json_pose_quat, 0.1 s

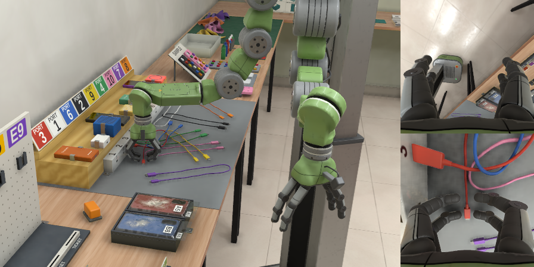R 467 -265 3, 0 0 -100, -98 20 0, 22, tips 18 -19 130, 18 19 130, -18 19 131, -18 -19 131. L 250 578 255, 0 0 -100, 100 10 0, 126, tips 18 74 147, 18 -74 147, -18 -74 147, -18 74 147. Base. Camera 777 1469 893, -26 -87 -41, -96 28 3
{"right": {"position": [0.467, -0.265, 0.003], "rotation": [0.002, 0.632, -0.775, 0.000], "gripper": 0.022, "thumb": [0.018, -0.019, 0.130], "index": [0.018, 0.019, 0.130], "middle": [-0.018, 0.019, 0.131], "ring": [-0.018, -0.019, 0.131]}, "left": {"position": [0.250, 0.578, 0.255], "rotation": [0.000, 0.671, 0.741, 0.000], "gripper": 0.126, "thumb": [0.018, 0.074, 0.147], "index": [0.018, -0.074, 0.147], "middle": [-0.018, -0.074, 0.147], "ring": [-0.018, 0.074, 0.147]}, "base": [0.000, 0.000, 0.000]}

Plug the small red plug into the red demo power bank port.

{"right": {"position": [0.467, -0.265, -0.003], "rotation": [0.001, 0.632, -0.775, 0.000]}, "left": {"rotation": [0.001, 0.671, 0.742, 0.000]}}
